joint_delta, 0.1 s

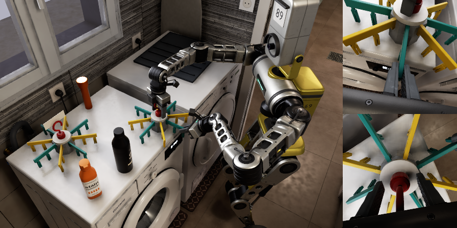R joints 92 7 -84 59 -91 96 -165, 543 -28 1018, 1 1 -100, -59 81 0, 59. L joints 91 45 -108 131 31 -52 -106, 437 49 973, 62 -44 -65, -58 -81 0, 7. Torso joints 426. Base. Camera 544 935 1915, -4 -72 -69, -100 6 0

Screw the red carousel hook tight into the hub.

R500499500497501501487500 L501500500500502500499499 B500500500
